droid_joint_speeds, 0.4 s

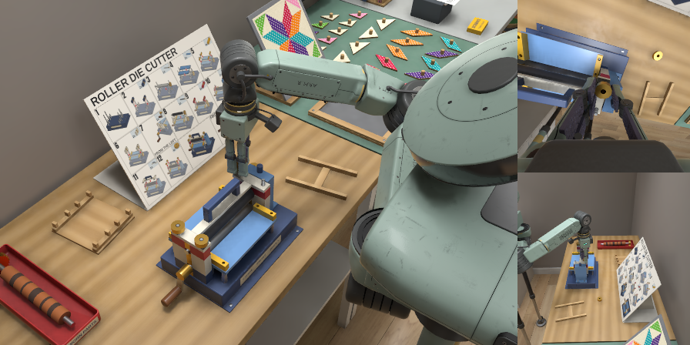R joints 76 104 -67 111 -67 106 -153, 620 -122 188, 0 0 -100, 25 -97 0, 25. Torso joints 603. Base. Camera 59 607 1022, 42 -60 -68, -81 -58 1

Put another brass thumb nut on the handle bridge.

[0.00, -0.03, -0.03, 0.03, -0.03, -0.02, 0.01, 0.82, 0.000, 0.000, 0.000, 0.000]
